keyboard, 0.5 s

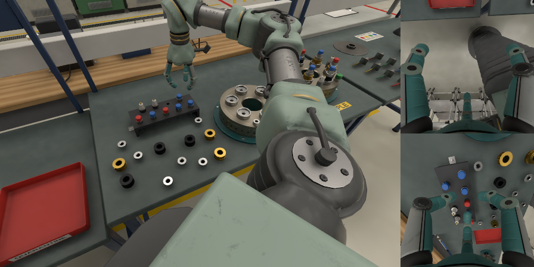R -62 409 606, 0 100 -1, -23 -1 -97, 46, tips 0 -31 146, 27 15 147, -26 16 147. L -341 224 17, 0 100 0, 60 0 80, 142, tips 0 82 147, 71 -41 147, -71 -41 147. Base. Head -53 49. Camera 588, 0 75 66, 100 0 0

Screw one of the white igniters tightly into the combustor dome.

R> a94 f46 w13 q34
